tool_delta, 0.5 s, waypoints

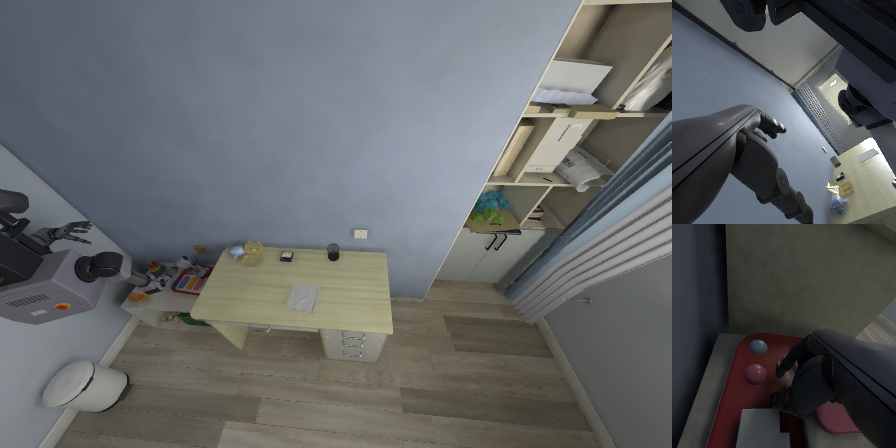R -1057 1526 971, 13 96 25, 85 2 -53, 10, tips 15 28 125, 22 64 126, 5 44 75, -11 40 66, -27 38 60. L -1395 885 815, 83 55 9, -54 84 -4, 96, tips 15 12 123, 26 -104 125, 5 -107 125, -16 -107 122, -39 -101 104. Base. Camera 2035, -2 71 70, 100 3 0

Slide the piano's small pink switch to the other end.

R500500502500500500501t500499500i500502500m500500500r500500500l500500500 L500500500t500500500i500498500r500499500l500498500
